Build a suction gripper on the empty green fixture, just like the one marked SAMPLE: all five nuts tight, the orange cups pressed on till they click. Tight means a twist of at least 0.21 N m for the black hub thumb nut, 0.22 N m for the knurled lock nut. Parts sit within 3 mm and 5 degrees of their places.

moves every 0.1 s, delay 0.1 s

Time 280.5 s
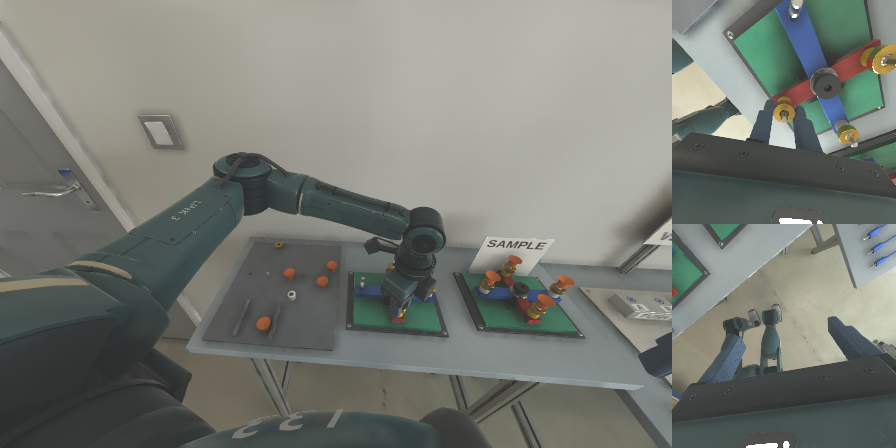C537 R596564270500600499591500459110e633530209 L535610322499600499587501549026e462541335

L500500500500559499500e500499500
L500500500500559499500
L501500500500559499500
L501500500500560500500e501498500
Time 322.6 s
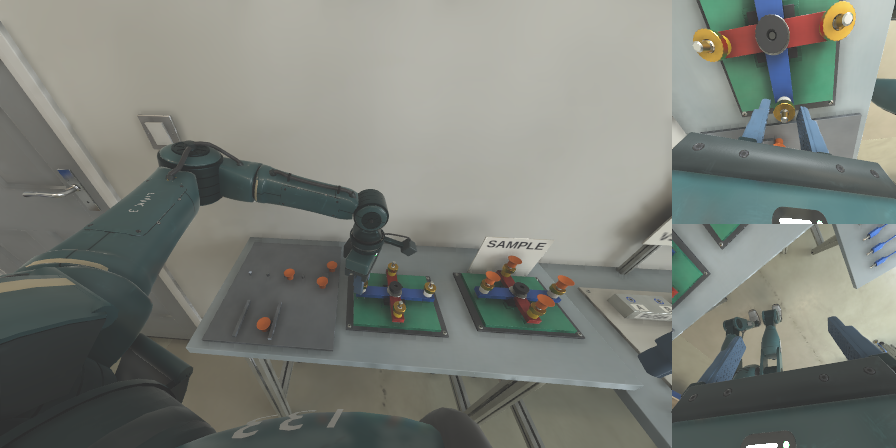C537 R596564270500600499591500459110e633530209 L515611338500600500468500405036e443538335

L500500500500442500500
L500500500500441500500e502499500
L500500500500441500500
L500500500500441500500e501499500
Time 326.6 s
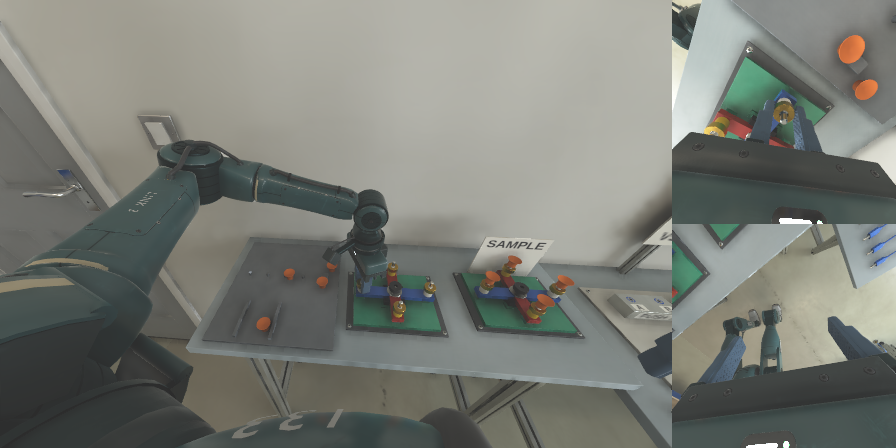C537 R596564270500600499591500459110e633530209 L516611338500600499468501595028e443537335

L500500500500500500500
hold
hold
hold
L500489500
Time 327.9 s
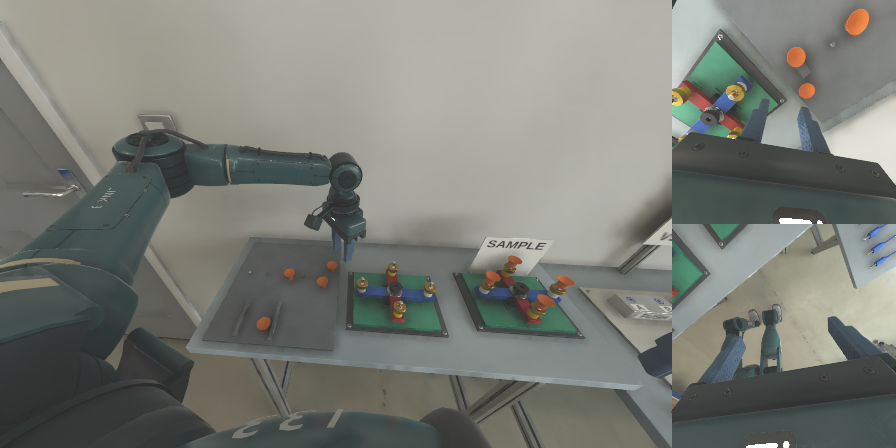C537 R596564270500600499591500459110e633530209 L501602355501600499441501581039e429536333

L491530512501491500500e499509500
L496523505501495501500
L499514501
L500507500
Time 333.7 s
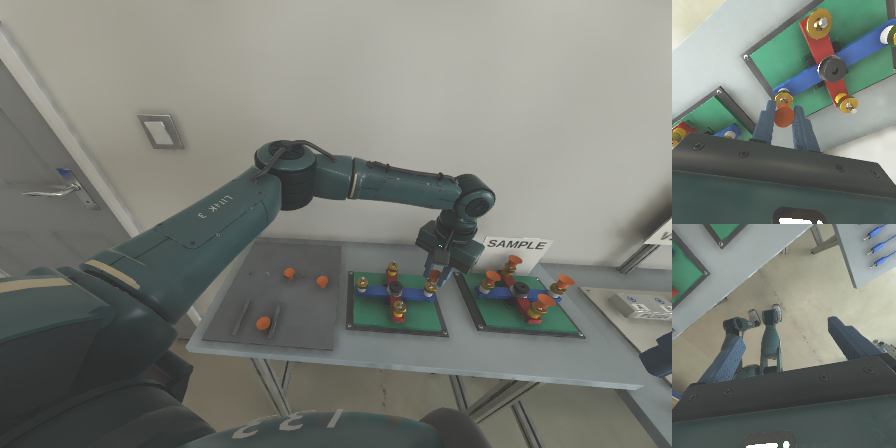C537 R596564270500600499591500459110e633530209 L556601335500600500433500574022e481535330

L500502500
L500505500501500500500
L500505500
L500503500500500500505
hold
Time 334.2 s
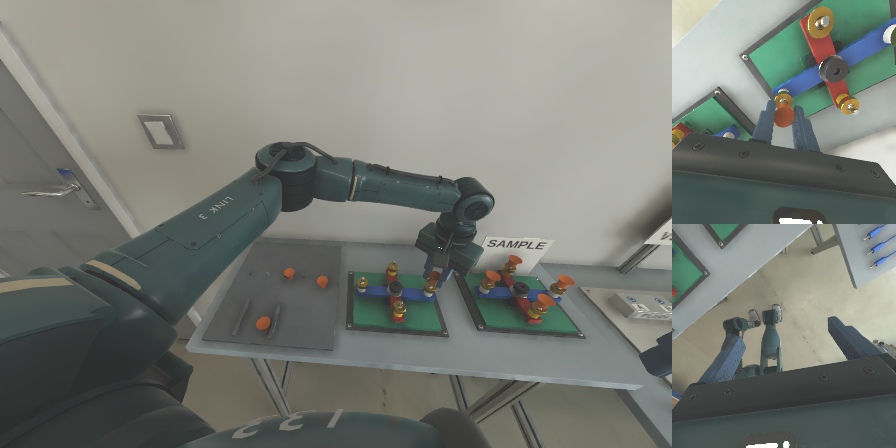C537 R596564270500600499591500459110e633530209 L556603335500600501433499574022e482536330

hold
hold
hold
hold
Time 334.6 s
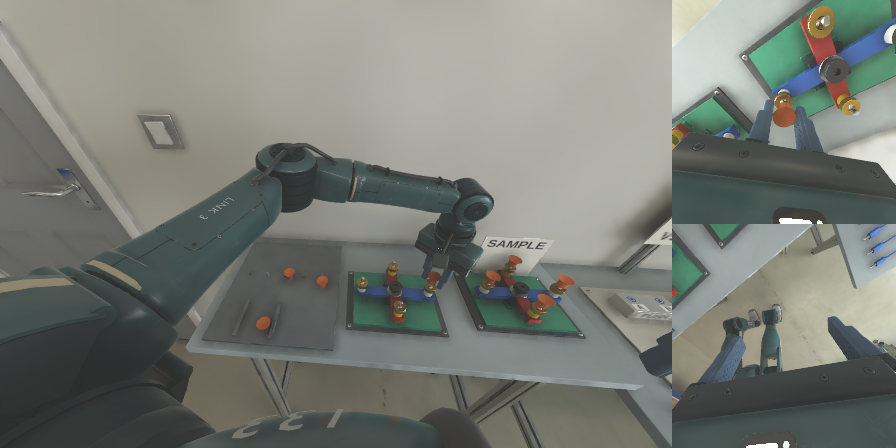C537 R596564270500600499591500459110e633530209 L556603335500600501433499574027e482536330

L500501500
hold
L500502500
L500503500
L500504500
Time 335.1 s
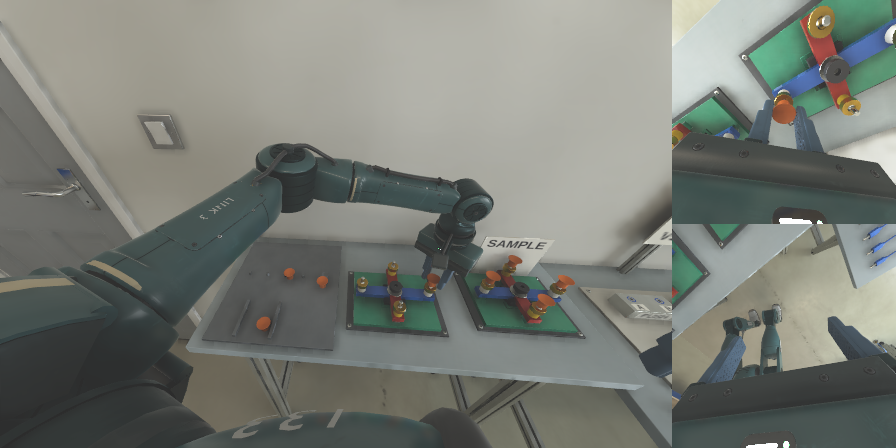C537 R596564270500600499591500459110e633530209 L556604335500600501433499574028e482536330

hold
L500502500
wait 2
L500500500
L500500500500500500490
L500500500500500500490
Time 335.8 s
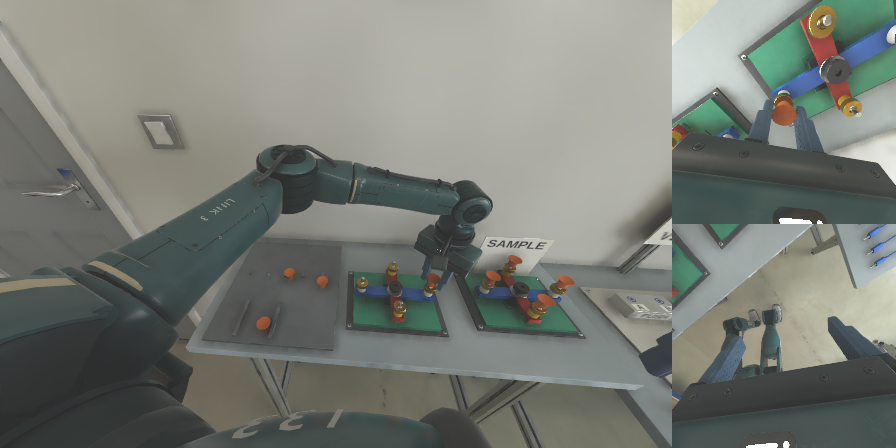C537 R596564270500600499591500459110e633530209 L556604335500600501433499574028e482537330

L500500500500500500490
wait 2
L500503500
L500506500
L500508500
L500510500
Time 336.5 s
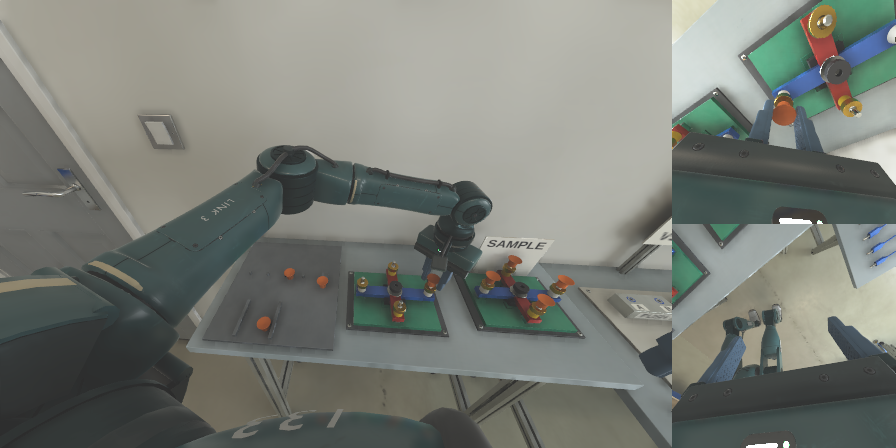C537 R596564270500600499591500459110e633530209 L556605335500600501433499574027e482537330

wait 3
L500505500
L500502500
L500499500
L500498500
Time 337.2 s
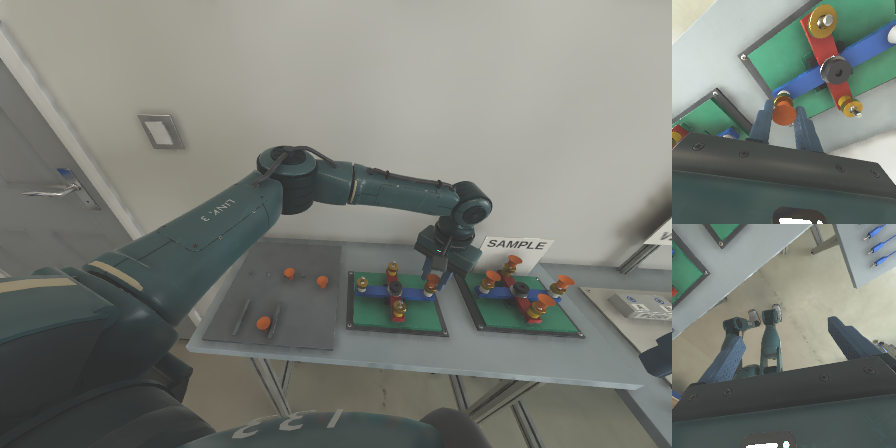C537 R596564270500600499591500459110e633530209 L556605335500600501433499574027e482537330

hold
hold
L500497500499500500510
hold
L500499500
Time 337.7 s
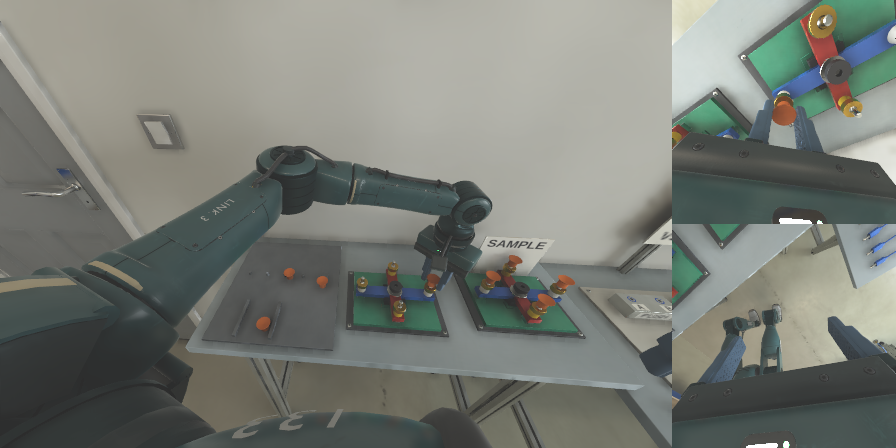C537 R596564270500600499591500459110e633530209 L556604335501600501433500574032e481537330

hold
hold
hold
L500491500
L497482500
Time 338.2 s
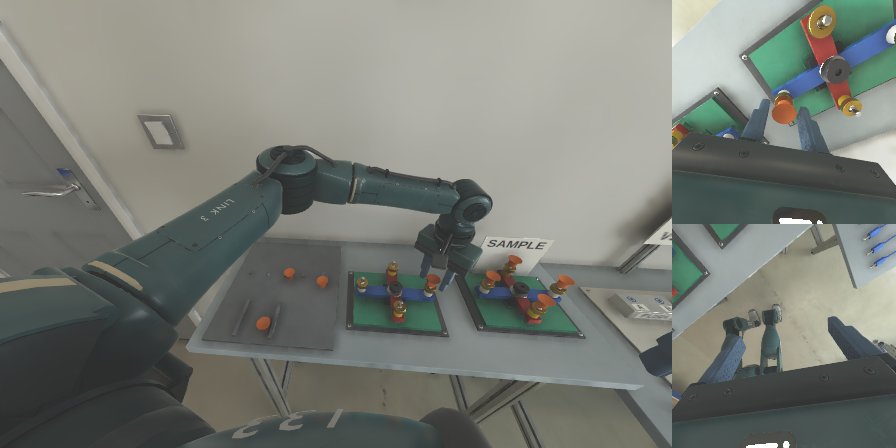C537 R596564270500600499591500459110e633530209 L556603335500600500433500574037e481536330

L485482503500498500500
L471489505500496500500e470489510
L458494508500493500500e459490512
L451497509500490500500e452493511
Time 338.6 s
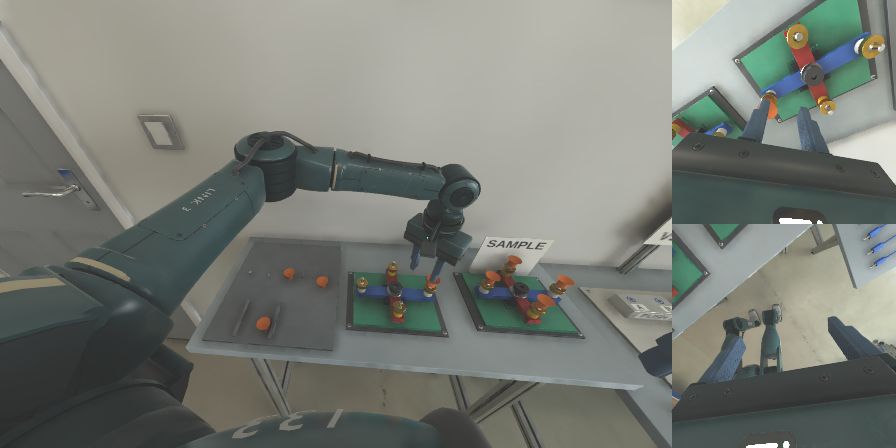C537 R596564270499600499591500459110e633530209 L547597337501600501430500571037e474533332

L449499509500489500500e451495508
L448499509499488501500e450494504
L448500509499487501500
L448501510499487501500
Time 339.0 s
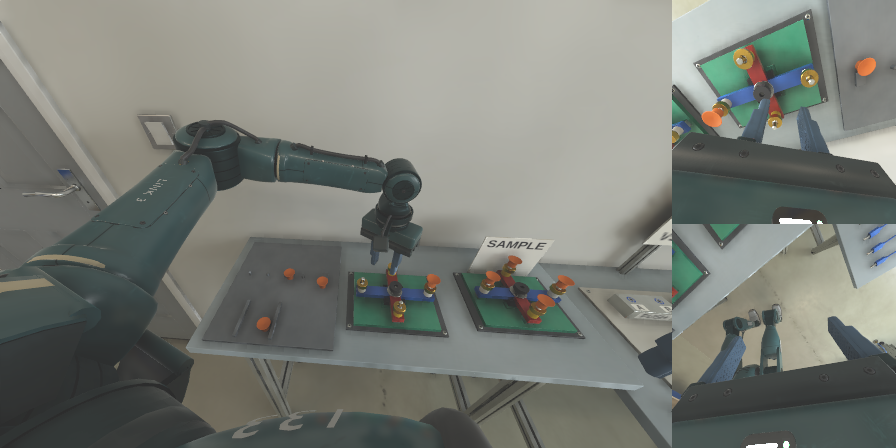C537 R596564270499600499591500459110e633530209 L521596341500600501417500556037e447530335

L449505509499487500500
L449510509500487500500
L454518508500489501500e459505490
L459525507499490501500
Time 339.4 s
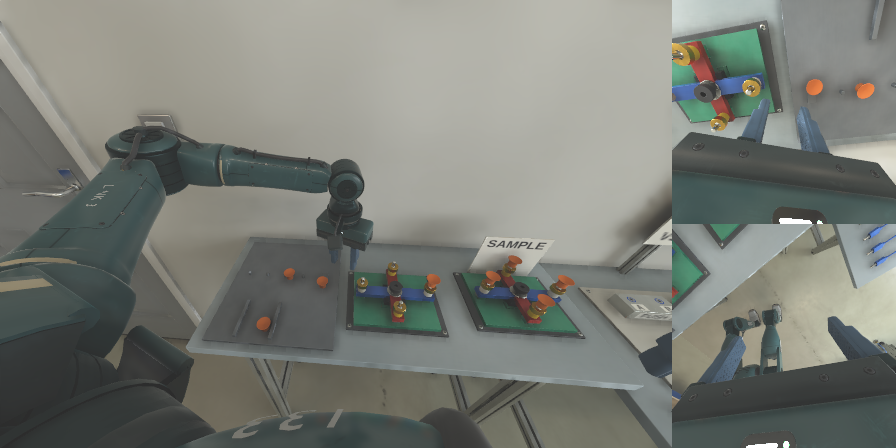C537 R596564270499600499591500459110e633530209 L499601345500600501408500539037e427532331

L471528506499492501500
L483529503500495500500
L492523501
L499514500500499500500
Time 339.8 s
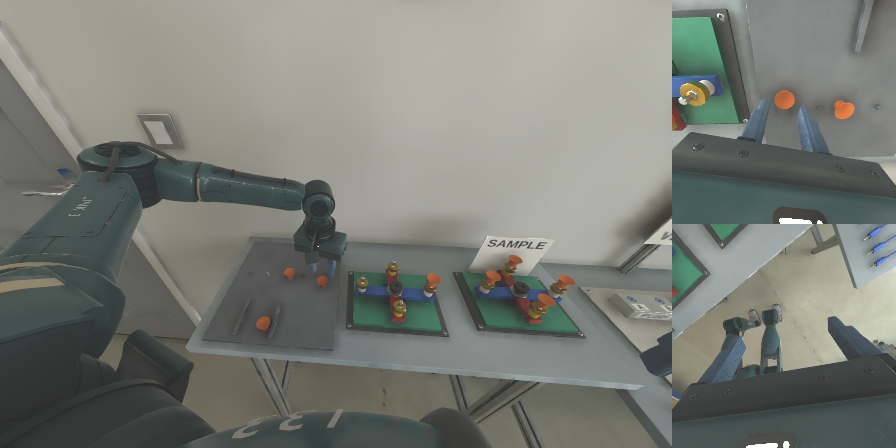C537 R596563270499600499591500459110e633530209 L490611346500600500405500531037e420536329

hold
L500502501
hold
L500500500
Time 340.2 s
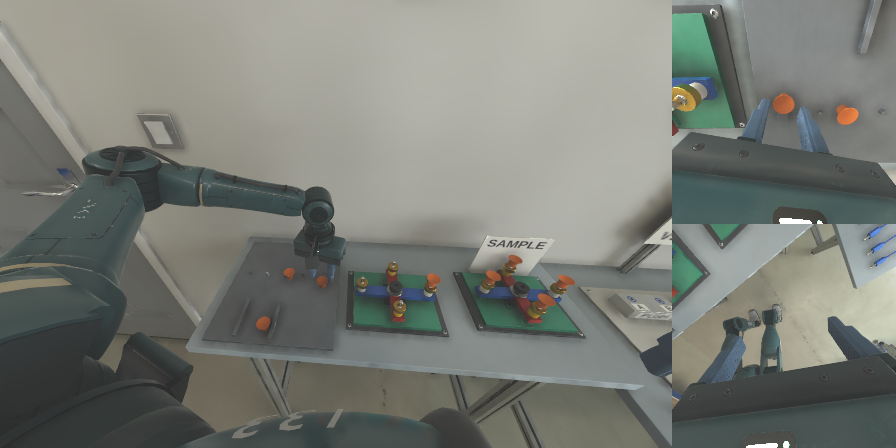C537 R596563270500600499591500459110e633530209 L490614346500600500405500531037e420538329

L500501500
L500507500
L500513500
L500515500
L501514500
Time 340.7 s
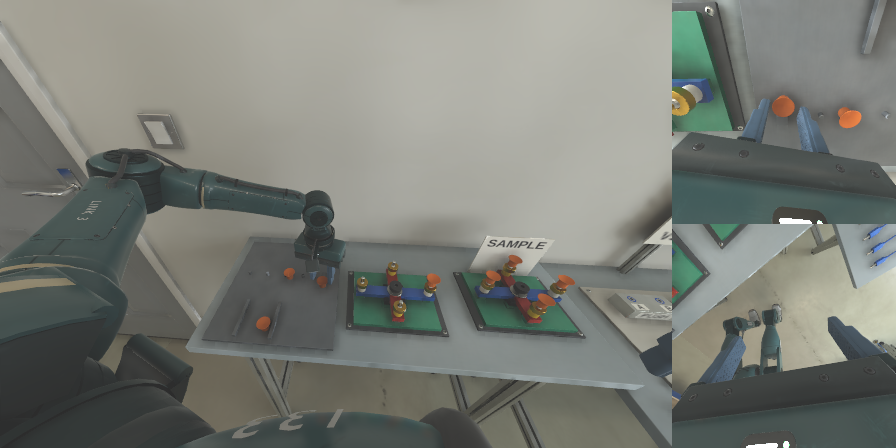C537 R596563270500600499591500459110e633530209 L490617346500600500405500531037e421539330

L501511500
L500507500
L500503500
hold
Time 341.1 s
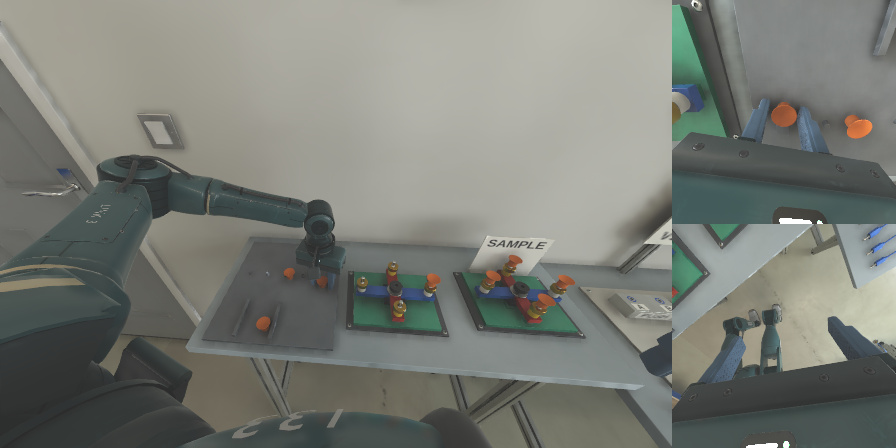C537 R596563270500600499591500459110e633530209 L491622346500600500405500531037e422541330

hold
L500500500500500500497
hold
L500500500500500500497
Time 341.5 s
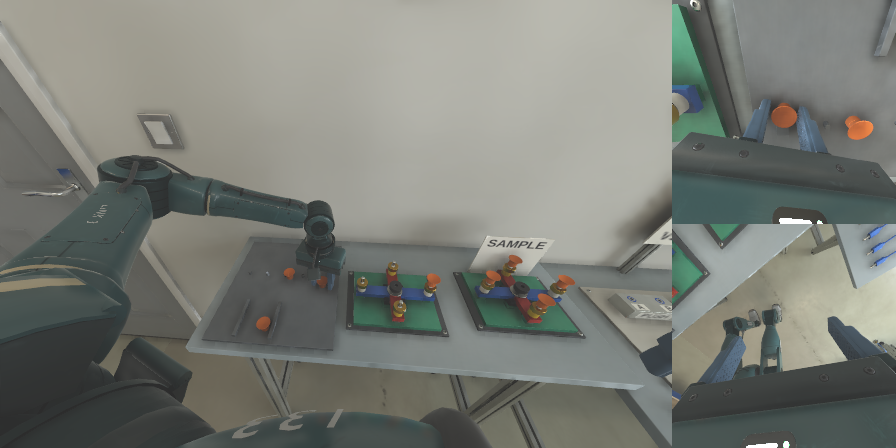C537 R596563270500600499591500459110e633530209 L491622346500600500405500530034e422541330

hold
L500500500500500500497
hold
L500500500500500500497
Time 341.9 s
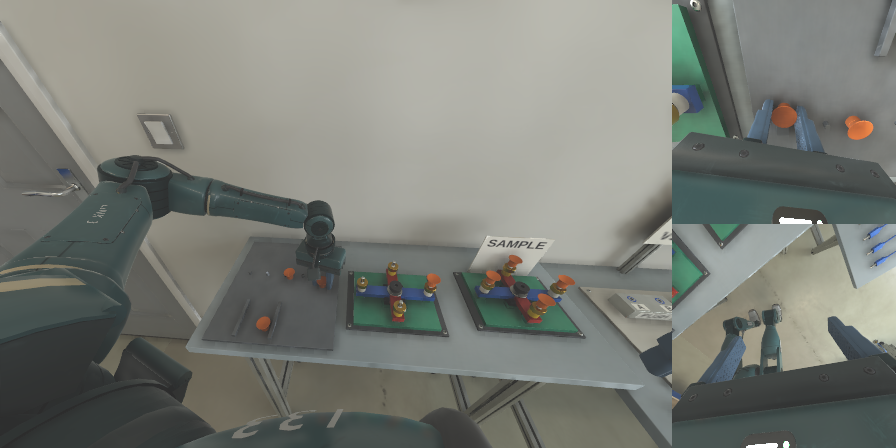C537 R596563270500600499591500459110e633530209 L491622346500600500405500530028e422541330

hold
L500500500500500500497
hold
L500500500500500500497
L500500500500500500497
L500500500500500500497
L500500500500500500497
L500500500500500500497
L500500500500500500497
